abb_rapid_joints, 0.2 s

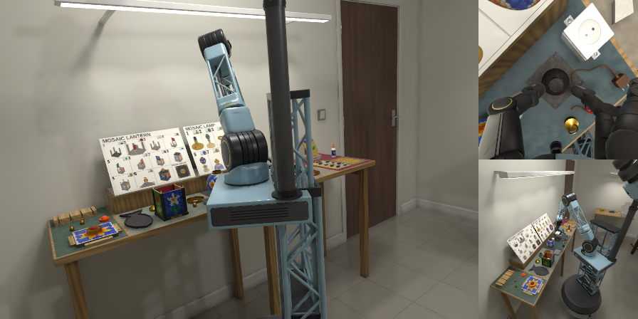R joints 69 33 -25 117 20 20 84, 43 -643 86, -11 -24 -97, -98 19 6, 48, tips 0 -37 176, 30 125 157, 0 34 178, -30 122 160. Torso joints 522. Base. Camera 20 1085 502, 5 -98 -20, -100 -4 -9
MoveAbsJ [68.6,33.1,-24.8,116.6,20.0,20.2,84.0], vmax, fine, tool0;
g_MoveTo 47.9;
Set_thumb [0.0,-37.0,175.7];
Set_index [30.3,124.9,156.6];
Set_middle [0.0,34.2,177.9];
Set_ring [-30.3,121.9,159.5];
Set_torso [521.6];
Set_base [0.0,0.0,0.0];

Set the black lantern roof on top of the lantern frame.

MoveAbsJ [69.4,34.1,-23.8,116.8,20.8,18.4,83.5], vmax, fine, tool0;
Set_thumb [0.0,-37.1,176.1];
Set_index [30.3,124.6,156.2];
Set_middle [0.0,34.6,178.0];
Set_ring [-30.3,125.8,155.7];
